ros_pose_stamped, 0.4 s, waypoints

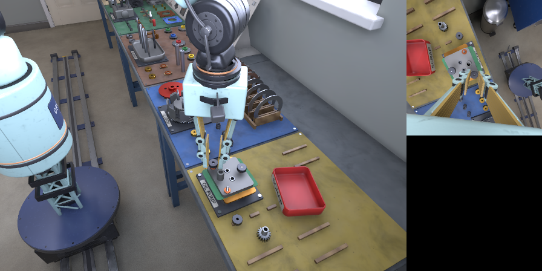R 541 -557 91, 0 0 -100, -86 51 0, 24. Camera 344 -944 584, 29 66 -69, 92 -40 0
pose: {position: {x: 0.5406, y: -0.5570, z: 0.0912}, orientation: {x: -0.493, y: 0.870, z: -0.001, w: 0.002}}
gripper: {position: 0.0240}

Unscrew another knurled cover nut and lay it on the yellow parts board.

pose: {position: {x: 0.5399, y: -0.5566, z: 0.0913}, orientation: {x: -0.757, y: 0.654, z: 0.003, w: -0.001}}
gripper: {position: 0.0182}
